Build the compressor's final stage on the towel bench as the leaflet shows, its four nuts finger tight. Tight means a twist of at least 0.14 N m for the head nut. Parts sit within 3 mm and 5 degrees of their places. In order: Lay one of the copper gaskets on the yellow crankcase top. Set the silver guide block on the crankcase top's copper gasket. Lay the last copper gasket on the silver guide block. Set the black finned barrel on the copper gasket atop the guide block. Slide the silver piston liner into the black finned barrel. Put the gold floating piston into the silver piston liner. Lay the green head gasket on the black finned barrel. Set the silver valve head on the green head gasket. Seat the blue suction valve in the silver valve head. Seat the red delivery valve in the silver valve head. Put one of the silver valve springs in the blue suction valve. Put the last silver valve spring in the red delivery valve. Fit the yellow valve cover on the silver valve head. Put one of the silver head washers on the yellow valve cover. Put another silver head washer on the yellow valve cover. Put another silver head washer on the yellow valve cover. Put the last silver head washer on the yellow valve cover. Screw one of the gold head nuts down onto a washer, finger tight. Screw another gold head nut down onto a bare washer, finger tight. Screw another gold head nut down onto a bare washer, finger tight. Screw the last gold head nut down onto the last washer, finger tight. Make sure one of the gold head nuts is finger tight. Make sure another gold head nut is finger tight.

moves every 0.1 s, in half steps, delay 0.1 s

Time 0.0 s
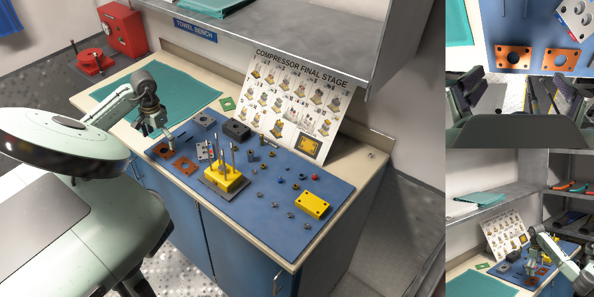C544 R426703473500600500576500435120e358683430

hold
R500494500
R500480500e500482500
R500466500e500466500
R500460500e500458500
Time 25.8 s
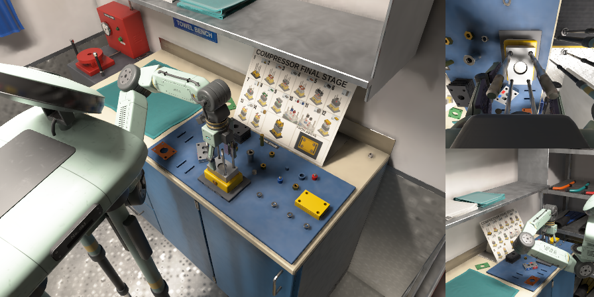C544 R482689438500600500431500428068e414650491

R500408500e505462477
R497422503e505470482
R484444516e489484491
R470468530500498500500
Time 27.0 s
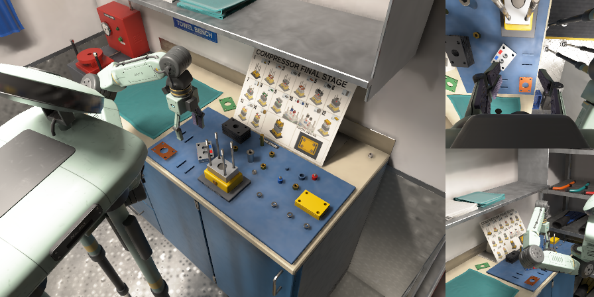C544 R453682461500600500433500426072e371658486

R428562545500502500503e391520440
R428562545500502500500e399516431
R430562545e411516429
R433558540503502501496e424514430
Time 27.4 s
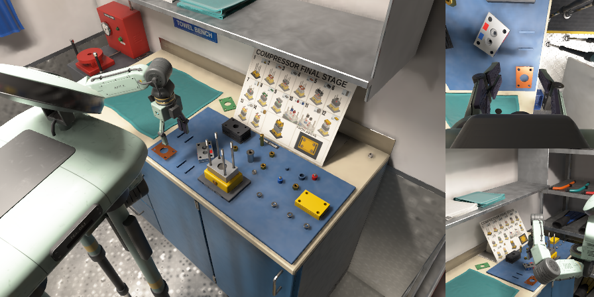C544 R437696472500600499432500427075e348662471

R446548534e444518448
R460536525500502500500e463526470
R479518513
R495504504
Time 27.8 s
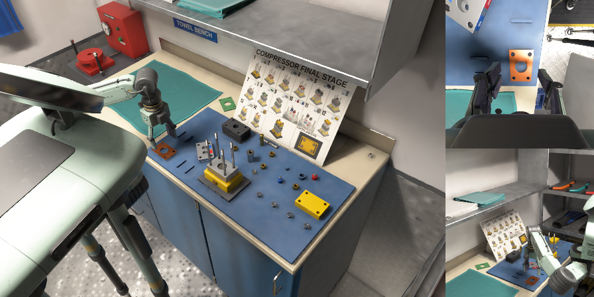C544 R426706478500600499431500428071e339667463

hold
hold
R500500500
hold
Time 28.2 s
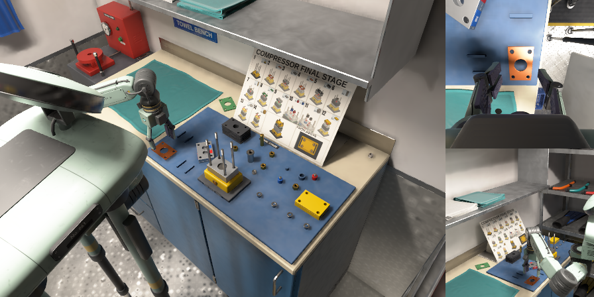C544 R426706478500600500431500428070e339667463

hold
R497526499
R497552499
R497552499
R498538501e495514497
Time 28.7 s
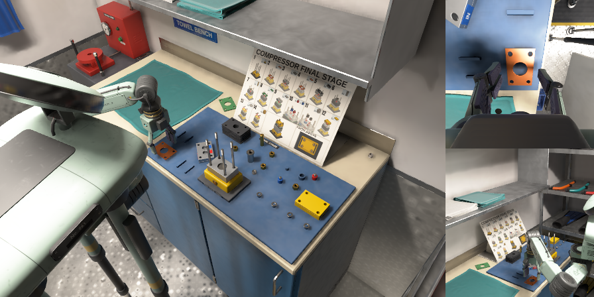C544 R425714478500600500431500428071e338672464

R500520500
hold
hold
R500500500500500500478
hold
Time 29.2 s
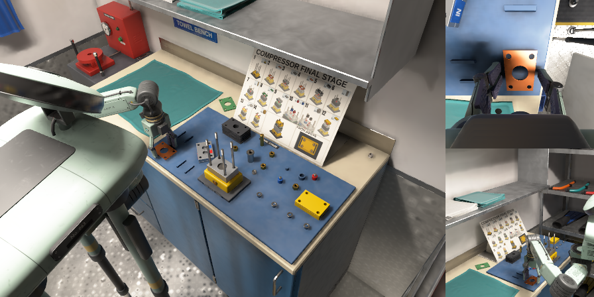C544 R425717478500600500431500428070e338672463

hold
hold
hold
hold
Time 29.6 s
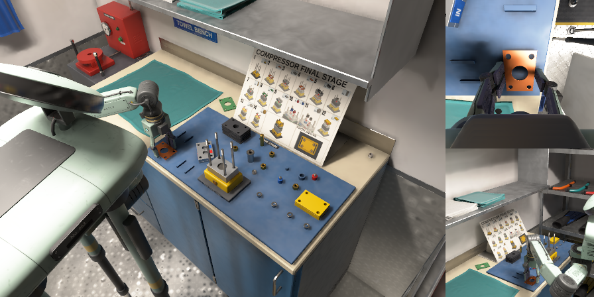C544 R425717478500600500431500428058e338672464

hold
hold
R505472496
R512442490
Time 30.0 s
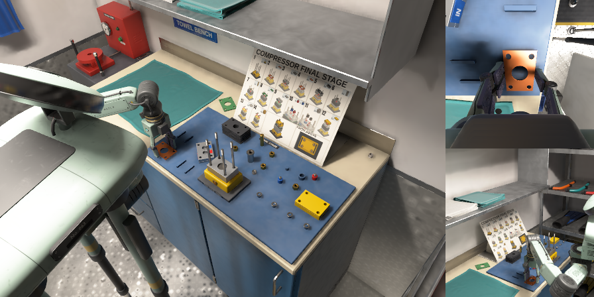C544 R426715478500600500431500428057e338671464

R527424479e529446512
R544420467e543432518
R553422462500498500500e550430520
R556426459e553432517
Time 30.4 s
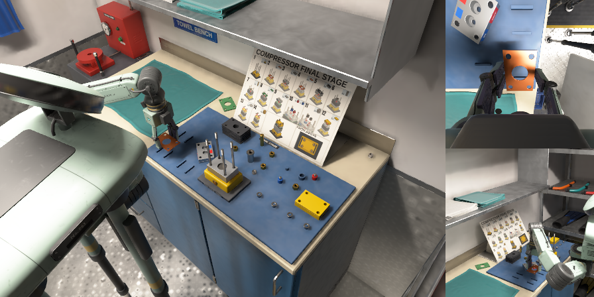C544 R434698472500600501431500428057e347658467

R558426457e560436519
R560426456e571456534
R560430456e579474546
R563430455e590472545
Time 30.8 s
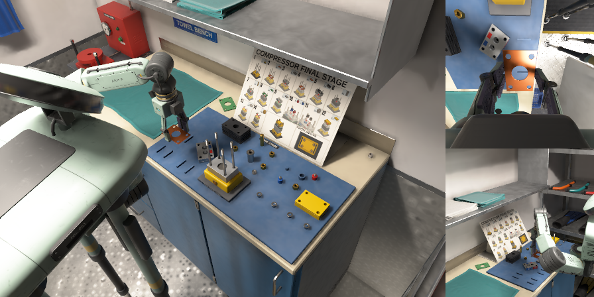C544 R447681462500600501431500427057e362647474

R565434453e597472541
R568440449e604474537
R574452448e616482537
R578466446e626494536
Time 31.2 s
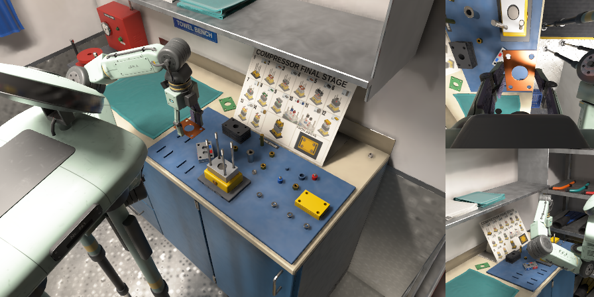C544 R462668451500600500431500427057e385641482

R581480443e627496525
R578494446e618502516
R563504455e600512511
R547508469e574516508
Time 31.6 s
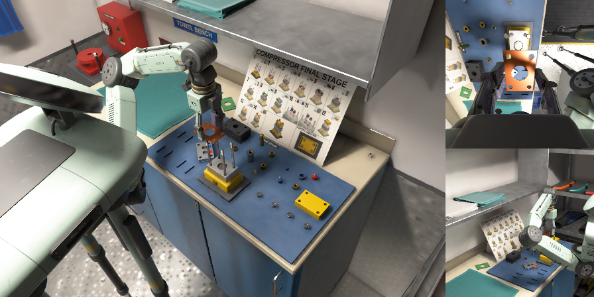C544 R479666440499600500431500427057e411641486

R524506484e539512505
hold
R500500500
hold
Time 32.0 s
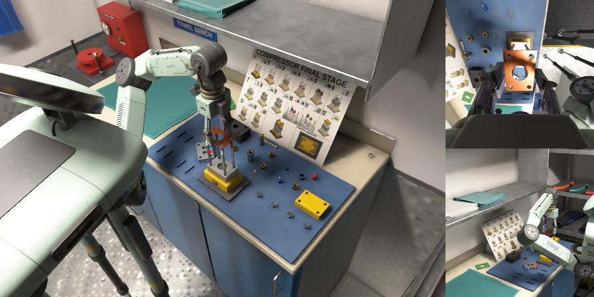C544 R482667438500600500431500427057e416643487

hold
hold
hold
R500510500501500502500
R500520500
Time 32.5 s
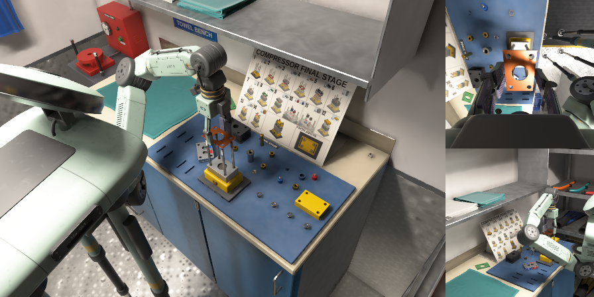C544 R482668438500600500431500427057e416643487

R502520499
R500514500
R500512500
R500510500
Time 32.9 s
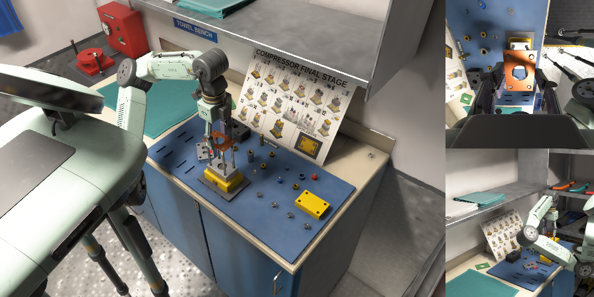C544 R482671438499600500431500427057e416645488

R500506500
hold
hold
R500520500
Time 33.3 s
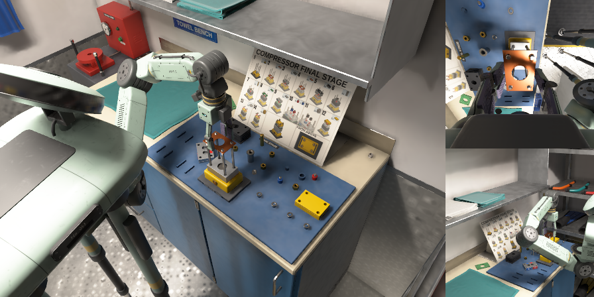C544 R482672438499600500431500427057e416645488

R500540500
R501552502e495518512
R500556500e493520513
R500558500e495524512
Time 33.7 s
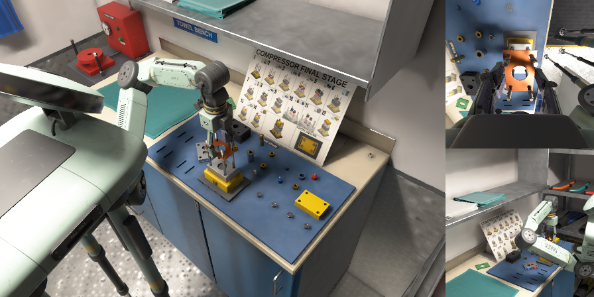C544 R482683438499600501431500427057e415649491

R500560500e498526513
R500554500e497522511
R500550500e497520509
R500536500
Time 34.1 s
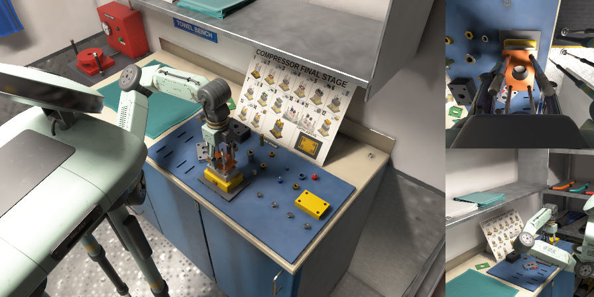C544 R482695438499600500431500427057e415654493

R498522501
hold
R500502500500502500515
R500500500500502500511
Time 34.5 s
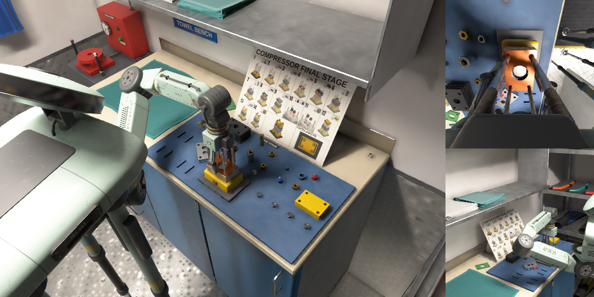C544 R482698438499600500431500428058e415656494

hold
hold
hold
hold
R500468500
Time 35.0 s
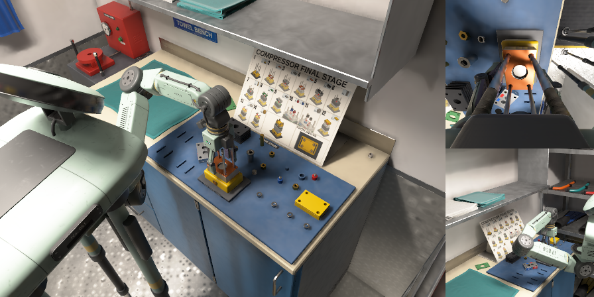C544 R482698438499600500431500428068e415656494

R502434499
R502408499e504458480
R500400500e505452475
R500404500e505458475
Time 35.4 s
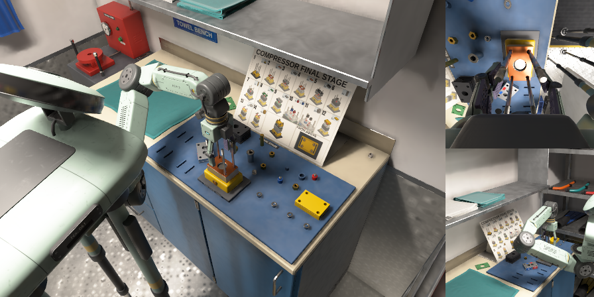C544 R482683438500600500431500428069e415648490

R500422506
R496442533501504502500
R493464559501506502500
R492498582500508500500e475532520
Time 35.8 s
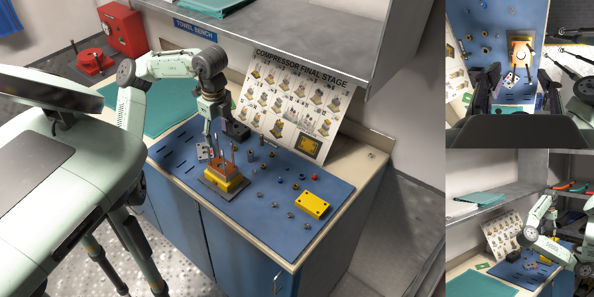C544 R481667442499600500429500429069e415646489

R494528590500508500504e462540525
R498554587500506500500e452534519
R504572580502504499500e452528513
R510582572e462532514
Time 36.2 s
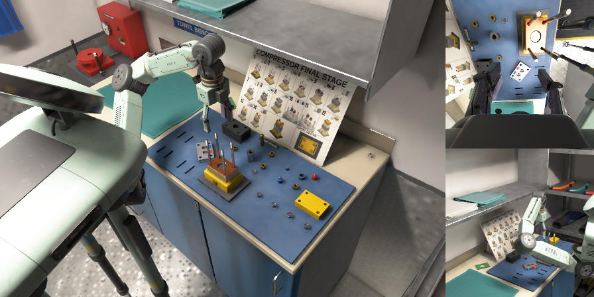C544 R481675461499600499426499433072e405654493

R517584568e469520508
R524576570502498499500e481518506
R528568577502496499500e497530511
R537550585499496498503e512532513
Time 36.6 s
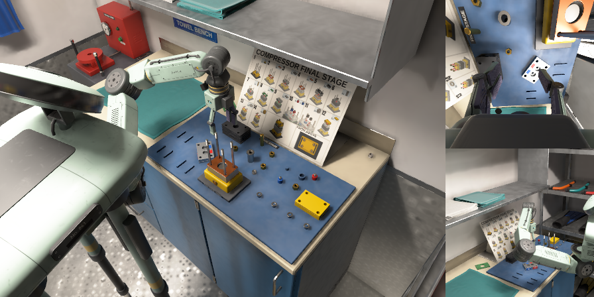C544 R485692477499600500426499433073e402660496

R542530587501498497503e524522509
R538514574502498499503e531510505
R529502552502498499496e528502502
R517498528
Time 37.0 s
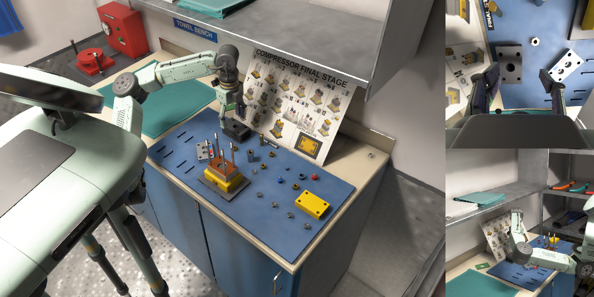C544 R493698494499600499427499431076e407663497

hold
hold
hold
hold
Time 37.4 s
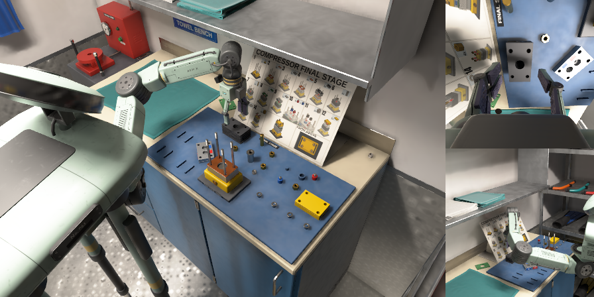C544 R494698496500600500427500431071e408663497

hold
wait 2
R500522500
R501546497500498500500
R501550497
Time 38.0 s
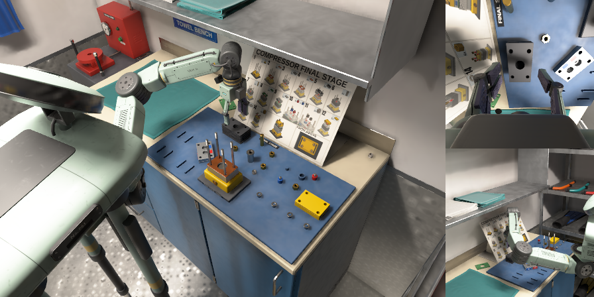C544 R494701496500600500428500431071e407666498

R500542500e493516504
R498534501e490512503
R500532500e495514504
R500530500
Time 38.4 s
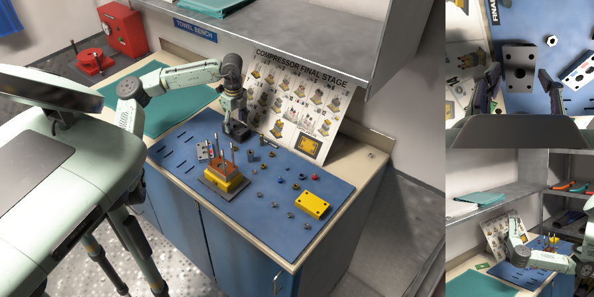C544 R494710496500600500428500430071e406669499

R500526500
R500516500
hold
hold
